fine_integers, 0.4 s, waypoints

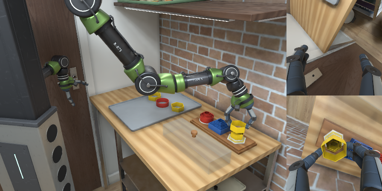R 239 -805 102, 0 0 -100, 31 95 0, 55, tips 0 -37 145, 12 36 147, -12 36 147. L 457 78 100, 53 -27 -80, -76 27 -60, 126, tips 0 75 145, 12 -74 147, -12 -74 147. Base. Camera -713 -603 682, 88 21 -43, 21 -98 -4
23856,-80460,10237,-4897,-31028,-43,5549,0,-3654,14512,1151,3608,14657,-1152,3602,14655,45734,7818,9958,-15470,22442,-7988,12610,0,7519,14543,1152,-7409,14653,-1151,-7409,14653,0,0,0

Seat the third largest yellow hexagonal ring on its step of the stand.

23857,-80566,6047,-4757,-31017,-188,4087,0,-2744,14412,1151,2865,14557,-1152,2859,14555,45734,7816,9961,-15474,22442,-7997,12610,0,7519,14543,1151,-7410,14652,-1151,-7410,14652,-11,-26,1
